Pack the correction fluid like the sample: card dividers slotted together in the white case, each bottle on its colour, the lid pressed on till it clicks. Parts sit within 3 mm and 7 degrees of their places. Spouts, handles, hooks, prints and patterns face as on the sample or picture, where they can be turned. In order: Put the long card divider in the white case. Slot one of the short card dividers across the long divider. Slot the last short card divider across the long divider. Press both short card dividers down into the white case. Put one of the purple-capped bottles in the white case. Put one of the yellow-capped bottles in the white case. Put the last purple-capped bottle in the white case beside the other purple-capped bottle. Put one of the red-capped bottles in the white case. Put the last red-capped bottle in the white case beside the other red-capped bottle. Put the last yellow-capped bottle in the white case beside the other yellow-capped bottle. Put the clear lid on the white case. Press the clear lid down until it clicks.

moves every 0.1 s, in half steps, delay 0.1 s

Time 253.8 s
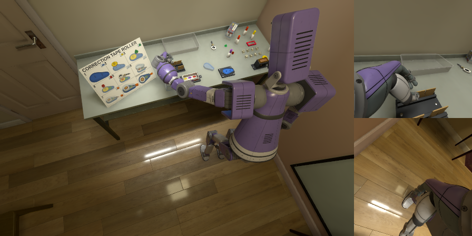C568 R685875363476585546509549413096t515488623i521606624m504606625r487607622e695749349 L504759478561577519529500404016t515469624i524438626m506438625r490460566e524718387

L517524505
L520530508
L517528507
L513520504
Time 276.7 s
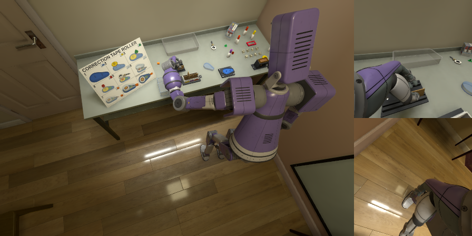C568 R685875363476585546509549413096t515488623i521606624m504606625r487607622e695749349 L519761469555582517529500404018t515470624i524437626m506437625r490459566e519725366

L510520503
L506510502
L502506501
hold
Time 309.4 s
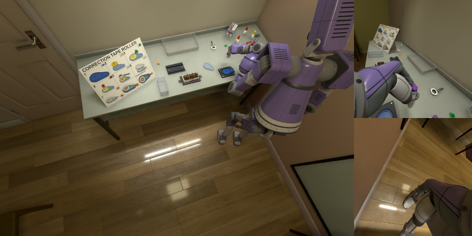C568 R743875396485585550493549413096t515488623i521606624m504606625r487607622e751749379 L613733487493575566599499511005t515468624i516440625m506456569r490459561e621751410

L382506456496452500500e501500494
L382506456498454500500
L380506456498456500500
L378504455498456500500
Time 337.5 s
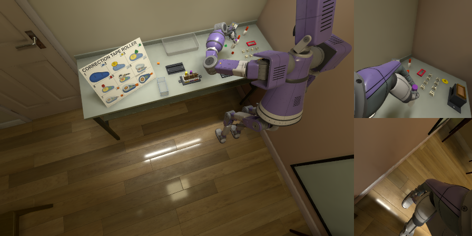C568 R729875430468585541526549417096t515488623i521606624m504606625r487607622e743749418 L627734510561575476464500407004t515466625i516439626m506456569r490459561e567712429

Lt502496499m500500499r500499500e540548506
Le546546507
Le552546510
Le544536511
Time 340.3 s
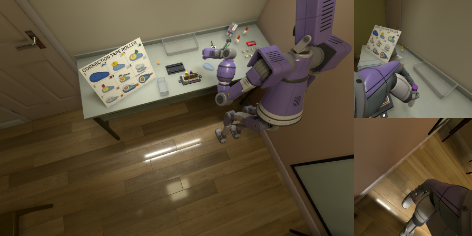C568 R729875430468585541526549417096t515488623i521606624m504606625r487607622e743749417 L566733476495575566600500507004t515467625i516439626m506456568r490458561e594746387

L450504407498428499500e536516513
L451504405498428499500e562524529
L455508407498432499500e561522533
L458516409496434498500
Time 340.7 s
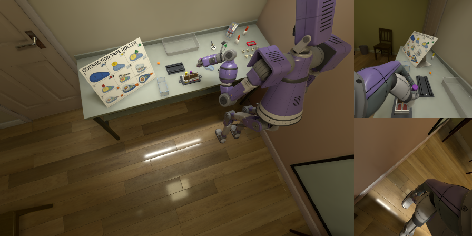C568 R729875430468585541526549417096t515488623i521606624m504606625r487607622e743749417 L553733456464574556584500555004t515467625i516439626m506456568r490458561e602749389

L466536433496448498500
L475554459498464499500
L486558483498482499500e525504484
L496548500498494499500e507498479
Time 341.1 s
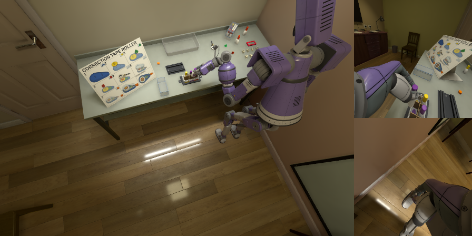C568 R729875430468585541526549417096t515488623i521606624m504606625r487607622e743749417 L545740440446575538557500582004t515467625i516439626m506456568r490458561e610751390

L499534506e500498484
L498518504e499498493
L499508502501500498500e501500498
hold
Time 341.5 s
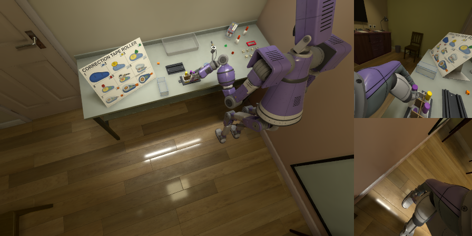C568 R729875430468585541526549417096t515488623i521606624m504606625r487607622e743749417 L544747440445575536555500584004t515467625i516439626m506456568r490458561e611751386

hold
hold
L499504511
L497506521
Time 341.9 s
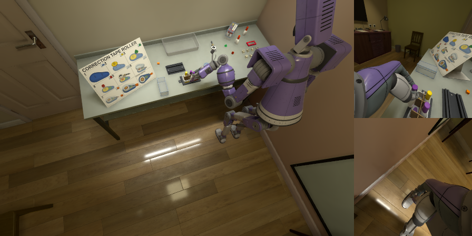C568 R729875430468585541526549417096t515488623i521606624m504606625r487607622e743749417 L544747440445575536555500584004t515467625i516439626m506456568r490458561e611751386

L496506525
L496506523501500503500
L498506517
L498504508
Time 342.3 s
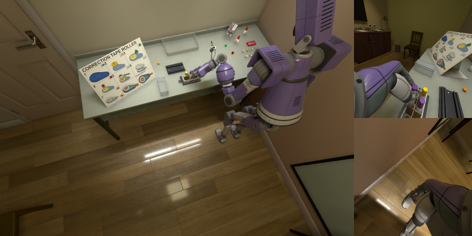C568 R729875430468585541526549417096t515488623i521606624m504606625r487607622e743749418 L543749445445575536555500584004t515467625i516439626m506456568r490458561e611752390

L498502504
L499504502
L500506500
L500510500
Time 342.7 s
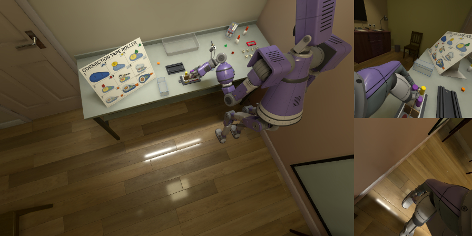C568 R729875430468585541526549417096t515488623i521606624m504606625r487607622e743749418 L543750446444575536555500584004t515467625i516439626m506456568r490458561e611752391

L500510500
L500508500
hold
hold
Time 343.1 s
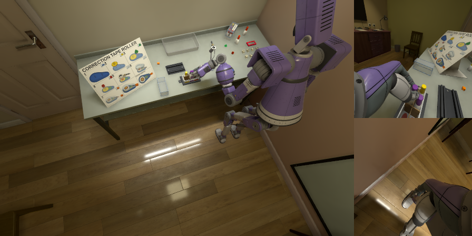C568 R729875430468585541526549417096t515488623i521606624m504606625r487607622e743749417 L543751446444575536555500584004t515467625i516439626m506456568r490458561e612752390

hold
L501510498
L501520498
L501526498e505500487
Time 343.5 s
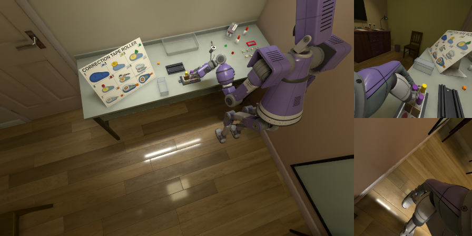C568 R729875430468585541526549417096t515488623i521606624m504606625r487607622e743749418 L543752446444575536555500584004t515467625i516439626m506456568r490458561e612752390

L501528498e503500486
L501522498
L501512498
hold
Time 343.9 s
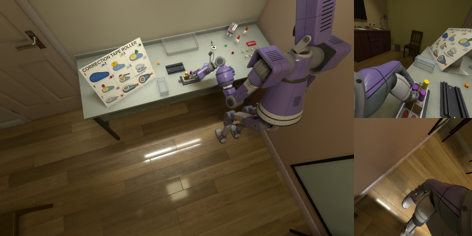C568 R729875430468585541526549417096t515488623i521606624m504606625r487607622e743749417 L543758446444575536555500584004t515467625i516439626m506456568r490458561e613752387

L500502500
hold
hold
Lt501496499i500503499
L500502500t500499500i500501500
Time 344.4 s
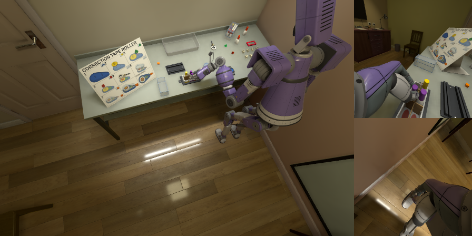C568 R729875430468585541526549417096t515488623i521606624m504606625r487607622e743749417 L543758446444575536555500584004t515467625i516439626m506456568r490458561e614752387

Lt500501500i500499500
Lt500502500i500499500
Lt500502500i500498500
Lt500503500i500497500
Lt500504500i500497500m500500501r500500501
Lm500501503r500501503
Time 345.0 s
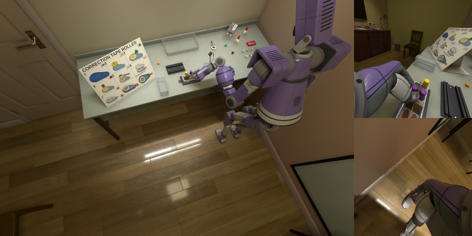C568 R729875430468585541526549417096t515488623i521606624m504606625r487607622e743749417 L543759446444575536555500584009t515469625i516436626m506456568r490458561e614752387

L500496500t500501500i499500500m500501504r500501504
L500482500
L500462500m500500502r500500502
L504440502m500500502
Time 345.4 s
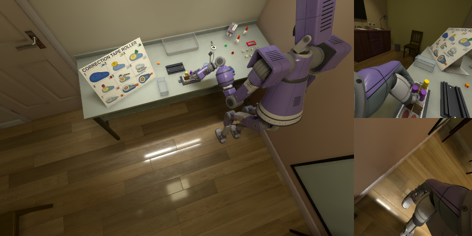C568 R729875430468585541526549417096t515488623i521606624m504606625r487607622e743749417 L543757446444575536555500584011t515472625i515434626m506457572r490459565e614752387

L506420506500504500500t500500499e467494532
L515400515500510500500e463492548
L527388526500516500500e478492577
L542394539500522500500e512494600
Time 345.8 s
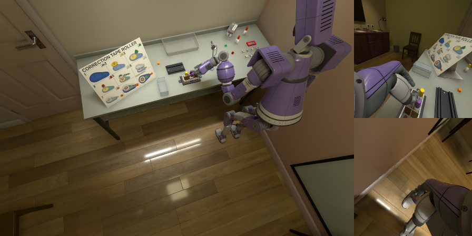C568 R729875430468585541526549417096t515488623i521606624m504606625r487607622e743749417 L545741447446575538558500582011t515472624i515435626m506457574r490459566e608751394

L558408552500530500500e536490609
L571428566500540500500e547488594
L579448573500546500500e547488573
L583468577499548502500e540490544
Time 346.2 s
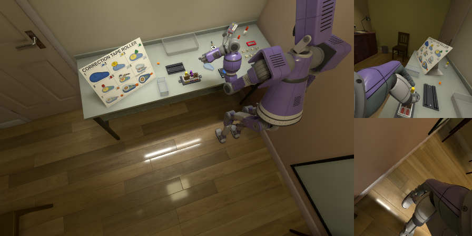C568 R729875430468585541526549417096t515488623i521606624m504606625r487607622e743749417 L557721458456575549574499567011t515472624i515435626m506457574r490459566e613749415

L588482582500550500500e533494527
L590492586500550500500e521494516
L590498586500550500500e513496514
L588498585500552500500e502494513
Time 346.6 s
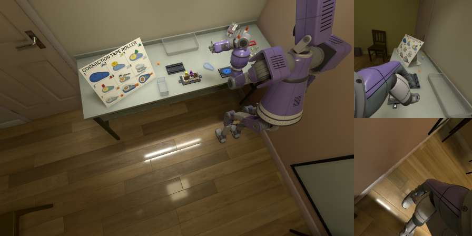C568 R729875430468585541526549417096t515488623i521606624m504606625r487607622e743749417 L576716476475575561593500537011t515472624i515435626m506457574r490459566e620747423

L588498585501552498500e493492517
L589498587501552498500e496490520
L587500586498552499500e485488524
L587500586498550499500e487484527
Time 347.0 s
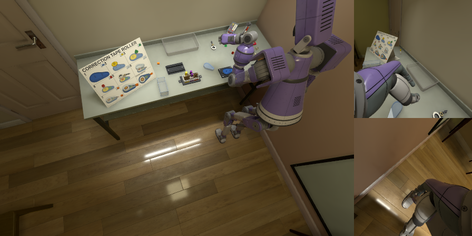C568 R729875430468585541526549417096t515488623i521606624m504606625r487607622e743749417 L596715494499575566600501501011t515472624i515435626m506457574r490459566e620746427

L587500586501550498500e500484530
L590500590501552498500e489480533
L588502589501552498500e453472536
L587514591501552498500e427464533
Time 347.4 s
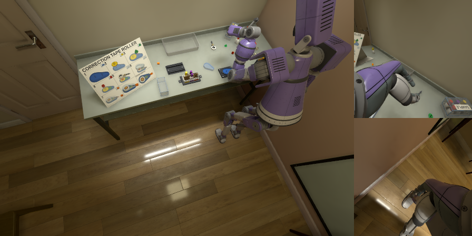C568 R729875430468585541526549417096t515488623i521606624m504606625r487607622e743749418 L616715512522576562594501465011t515472624i515435626m506457574r490459566e618742433

L582532588499548497500e420460529
L572554580499542497500e424460518
L562578575499536497500e435464510
L543598560499526497500e465486497
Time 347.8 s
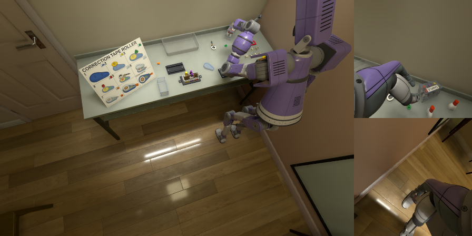C568 R729875430468585541526549417096t515488623i521606624m504606625r487607622e743749417 L634720530541576550576501435011t515472624i515435626m506457574r490459566e604734440

L528606545499518497500e494510485
L516600529501510498500e509520480
L507584517501504498500e509520480
L500568509
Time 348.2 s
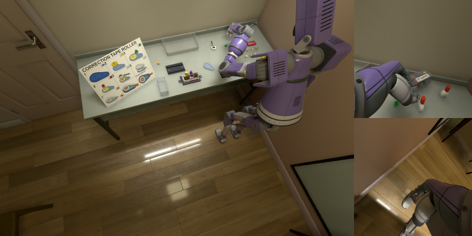C568 R729875430468585541526549417096t515488623i521606624m504606625r487607622e743749418 L642740540549576543566501425011t515472624i515435626m506457574r490459566e601733439

L499550506
L500532504
L499518502
hold
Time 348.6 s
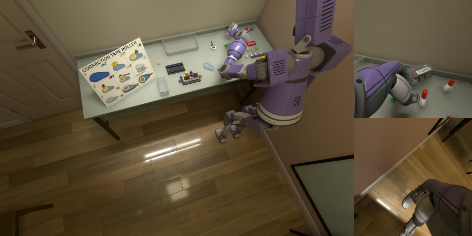C568 R729875430468585541526549417096t515488623i521606624m504606625r487607622e743749417 L643751542549576543565500424011t515472624i515435626m506457574r490459566e602736437

hold
hold
L504504502500492500500t500504500i500496499
L507506504500484500500
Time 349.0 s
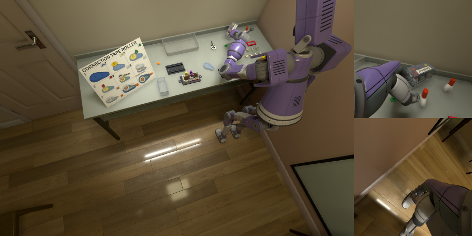C568 R729875430468585541526549417096t515488623i521606624m504606625r487607622e743749417 L642752542549576543566500425011t515472624i515435626m506457574r490459566e602736436

L511508506500476500500i500497500
L514508508500466500500
L520512509500456500500e568506517
L524516511500450500500e568494526
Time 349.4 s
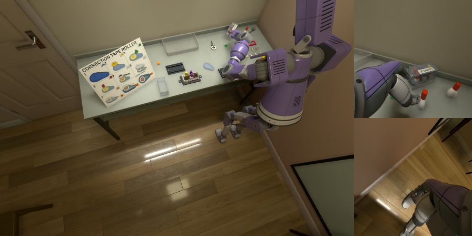C568 R729875430468585541526549417096t515488623i521606624m504606625r487607622e743749417 L644754543543576549575500434017t515476624i515431625m506457574r490459566e611738437

L526516512500448500500e561478538
L523512512500450500500e552466547
L519512511500456500500e546464545
L516510509500464500500e541466538
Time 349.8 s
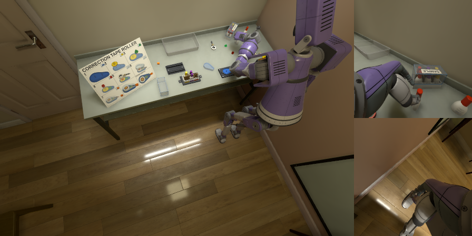C568 R729875430468585541526549417096t515488623i521606624m504606625r487607622e743749418 L648757546521576562595499469017t515476624i515431626m506457574r490459566e623734445

L512506507500472500500e534472530
L509504505500480500500e526476523
L505502503500488500500e513484514
L502500501500494500500
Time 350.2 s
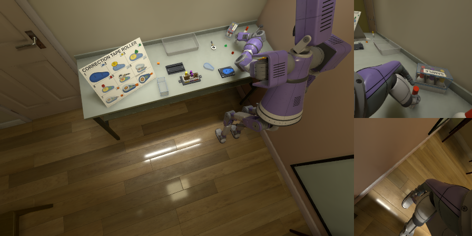C568 R729875430468585541526549417096t515488623i521606624m504606625r487607622e743749417 L650759547507575565599500490017t515476624i515431626m506457574r490459566e631728451

hold
hold
hold
L501502503t500496501i500505500e496492507
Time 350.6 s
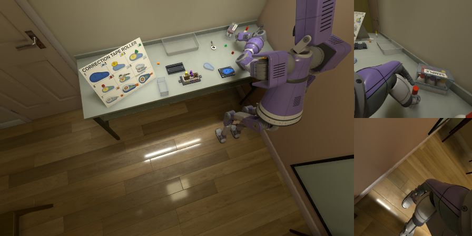C568 R729875430468585541526549417096t515488623i521606624m504606625r487607622e743749417 L651759547505575566600500493017t515476624i515431626m506457574r490459566e632727452

L502502505e495488509
Lt500495500i500506500e496490507
Lt499494500i500506500
Lt500495500i501506500
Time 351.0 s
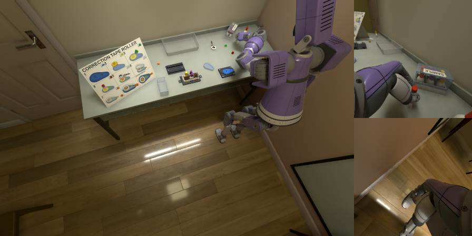C568 R729875430468585541526549417096t515488623i521606624m504606625r487607622e743749418 L651759548505575565600500493009t515471625i515437626m506457574r490459566e631726453

Lt500495500i501506500
Lt500498499i500503499
Lt500495498i500505498m500500499r500500499
Lm500500497r500500497
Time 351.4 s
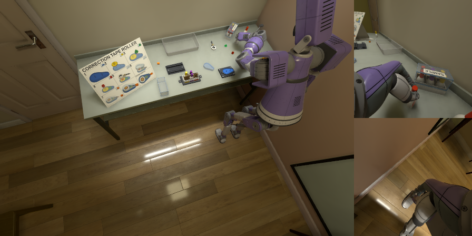C568 R729875430468585541526549417096t515488623i521606624m504606625r487607622e743749418 L651759548505575565600500493005t515469625i516440626m506457574r490459566e631726453

Lt501493499i501506499
Lt501494499m500500497r500500497
hold
Li501506498m500499498
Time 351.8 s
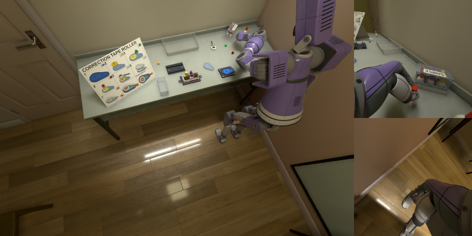C568 R729875430468585541526549417096t515488623i521606624m504606625r487607622e743749418 L651759548505575565600500493004t515468625i516441626m506457570r490459562e631726453

L500496500
L500482500e491492509
L499460502e480482516
L498436499e471472523
L496416495500502500500
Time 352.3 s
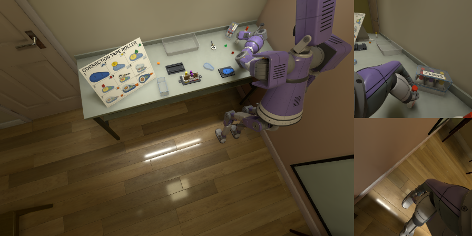C568 R729875430468585541526549417096t515488623i521606624m504606625r487607622e743749417 L651755548505575566600500493005t515468625i516441626m506456569r490459561e629724455

L488398489500506500500
L476384478500512500500
L462386461498522499500e425486500
L447396446498528499500e404490489
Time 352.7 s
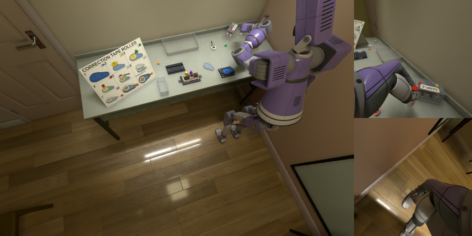C568 R729875430468585541526549417096t515488623i521606624m504606625r487607622e743749417 L649737546507575566599500489005t515468625i516441626m506456569r490459561e621720458

L430414432500536500500e386498470
L421436423500542500500e378506447
L413456414500548500500e369510422
L407470408500550500500e366506400
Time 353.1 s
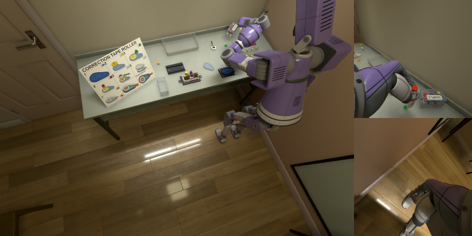C568 R729875430468585541526549417096t515488623i521606624m504606625r487607622e743749417 L636716532524575561593499464005t515468625i516441626m506456569r490459561e598719452

L405482407497552501500
L406486405497552501500
L408492406500552500500
L406496405501552498500
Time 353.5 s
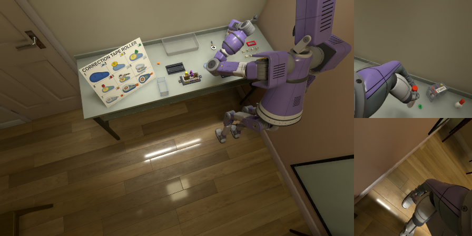C568 R729875430468585541526549417096t515488623i521606624m504606625r487607622e743749417 L617711512544576548574500433005t515468625i516441626m506456569r490459561e572719428

L406498405499552497500
L408500406498552499500
L413500414500548500500e470418358
L420502425501544498500e499468406
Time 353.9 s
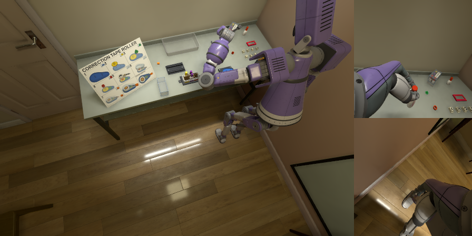C568 R729875430468585541526549417096t515488623i521606624m504606625r487607622e743749417 L601710494557576531548499412005t515468625i516441626m506456569r490459561e554705391

L419508424499546497500e515514442
L412514415498548499500e521534466
L410520410500550500500
L409524407498552499500
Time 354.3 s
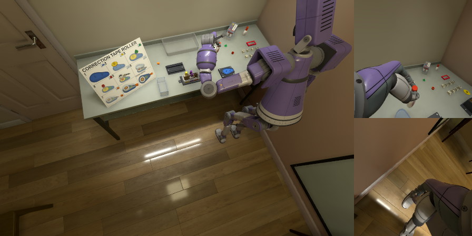C568 R729875430468585541526549417096t515488623i521606624m504606625r487607622e743749418 L584711476564576511517500401005t515468625i516441626m506456569r490459561e556704377

L414538412498550499500
L418554421498546499500
L427578433496540498500
L441596450497532501500
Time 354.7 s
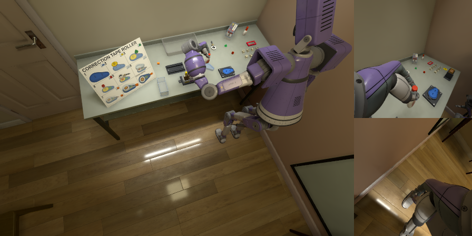C568 R729875430468585541526549417096t515488623i521606624m504606625r487607622e743749418 L566717457564576488481501402005t515468625i516441626m506456569r490459561e557705376

L458604468497522501500
L475596487
L488574498497504501500
L494556499
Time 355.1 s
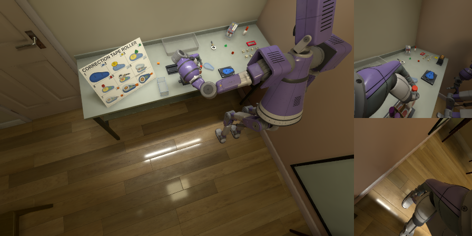C568 R729875430468585541526549417096t515488623i521606624m504606625r487607622e743749418 L554738447561575475462501408005t515468625i516441626m506456569r490459561e557708380

L497538501
L499522502
L499510502
hold
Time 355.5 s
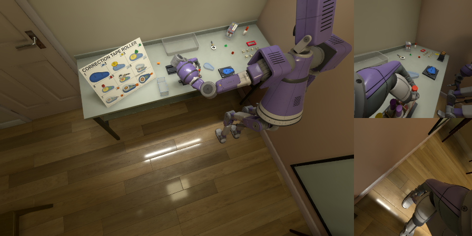C568 R729875430468585541526549417096t515488623i521606624m504606625r487607622e743749418 L553747447561575474461500408005t515468625i516441626m506456569r490459561e559711382

hold
hold
L495502504
L491506509t502494499r500499499
L489508512
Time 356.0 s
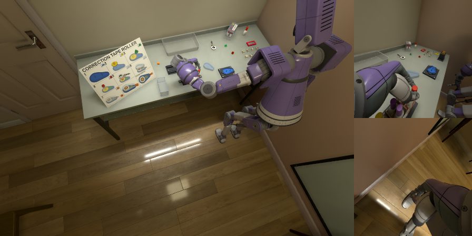C568 R729875430468585541526549417096t515488623i521606624m504606625r487607622e743749418 L553747447560575474461500408005t515468625i516441626m506456569r490459561e559711383

L490506510
L492504507
hold
L497504501497500501500
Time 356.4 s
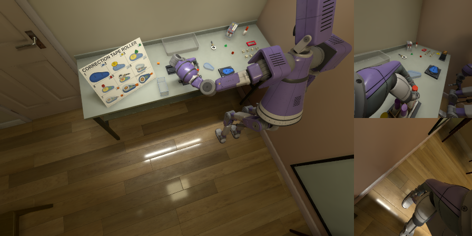C568 R729875430468585541526549417096t515488623i521606624m504606625r487607622e743749418 L551749450560575474461500408005t516468625i516441626m506456569r490458561e558712387

L499504502
L499506502500500500500
L500508500
L501510498
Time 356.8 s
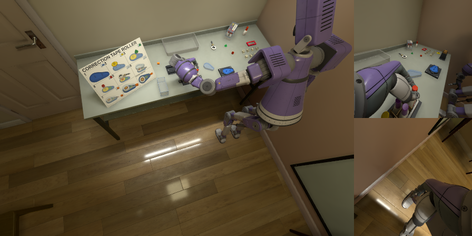C568 R729875430468585541526549417096t515488623i521606624m504606625r487607622e743749418 L550750450560575473461499408005t516468625i516441626m506456569r490458561e558712388

L501508498
L500504500
hold
hold
